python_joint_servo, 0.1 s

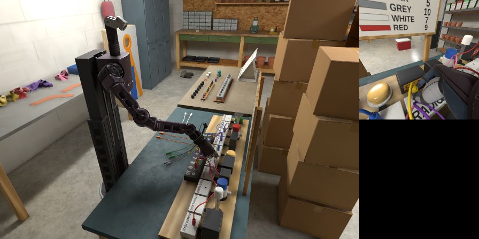R joints 45 28 -37 49 14 -40 94, 688 -310 76, 51 33 -80, 50 -86 -4, 3, tips 11 28 105, 14 49 106, 6 38 53, -8 36 47, -18 35 43. Torso joints 743. Base. Camera 659 -1262 838, -15 85 -50, 99 16 -2
arm.servo_j([0.779, 0.490, -0.641, 0.862, 0.246, -0.705, 1.644])
arm.gripper.move(0.003)
arm.move_thumb(0.011, 0.028, 0.105)
arm.move_index(0.014, 0.049, 0.106)
arm.move_middle(0.006, 0.038, 0.053)
arm.move_ring(-0.008, 0.036, 0.047)
arm.move_little(-0.018, 0.035, 0.043)
torso.move(0.743)
base.move(0.000, 0.000, 0.000)

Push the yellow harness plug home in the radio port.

arm.servo_j([0.780, 0.469, -0.640, 0.868, 0.217, -0.722, 1.665])
arm.gripper.move(0.000)
arm.move_thumb(0.014, 0.039, 0.102)
arm.move_index(0.015, 0.037, 0.102)
arm.move_ring(-0.009, 0.035, 0.047)
